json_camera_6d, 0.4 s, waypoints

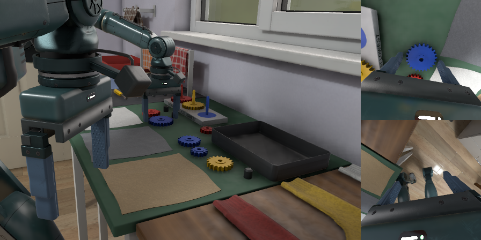R -125 73 390, -3 95 32, -23 30 -92, 110. L -60 -12 987, -3 95 31, -90 11 -43, 89. Base. Camera 327, 3 -95 -32
{"right": {"position": [-0.125, 0.073, 0.390], "rotation": [0.972, 0.105, -0.212, -0.234, 0.303, -0.924], "gripper": 0.110}, "left": {"position": [-0.060, -0.012, 0.987], "rotation": [0.441, 0.295, -0.848, -0.897, 0.111, -0.428], "gripper": 0.089}, "base": [0.000, 0.000, 0.000]}

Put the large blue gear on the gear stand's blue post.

{"right": {"position": [-0.125, 0.073, 0.390], "rotation": [0.972, 0.105, -0.212, -0.235, 0.303, -0.924], "gripper": 0.110}, "left": {"position": [-0.059, -0.006, 0.989], "rotation": [0.441, 0.294, -0.848, -0.897, 0.113, -0.427], "gripper": 0.089}, "base": [0.000, 0.000, 0.000]}
